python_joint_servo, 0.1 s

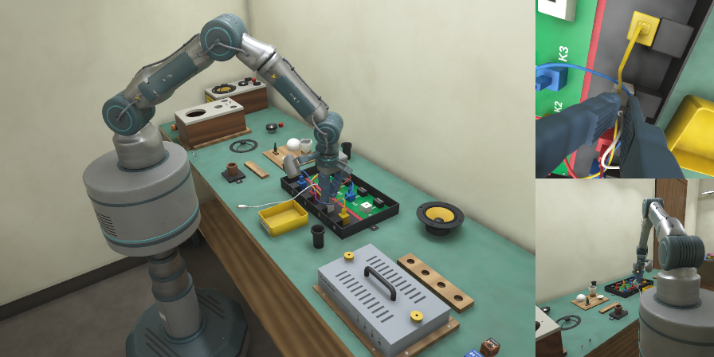R joints 63 54 86 6 43 -136, 328 -535 58, 4 8 -100, -93 36 -1, 7. Torso joints 252. Base. Camera -556 -1147 784, 61 60 -51, 65 -75 -10
arm.servo_j([1.093, 0.934, 1.505, 0.106, 0.758, -2.376])
arm.gripper.move(0.007)
torso.move(0.252)
base.move(0.000, 0.000, 0.000)

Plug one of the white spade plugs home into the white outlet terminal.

arm.servo_j([1.093, 0.936, 1.508, 0.110, 0.759, -2.379])
arm.gripper.move(0.000)
